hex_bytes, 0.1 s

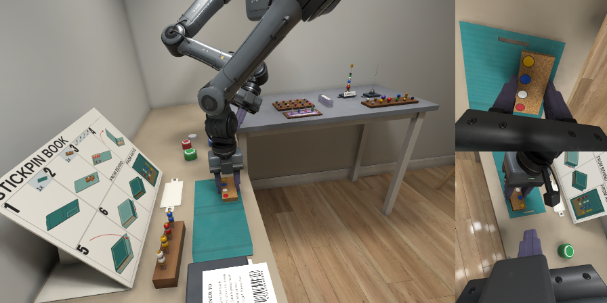R 2 306 720, -43 71 -56, -87 -50 4, 0. L -34 436 565, 0 100 0, 99 0 10, 43. Base. Camera 453, -4 48 87, 100 8 0

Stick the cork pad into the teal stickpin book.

800800800800800800FFF800800800800800800A4C800800800
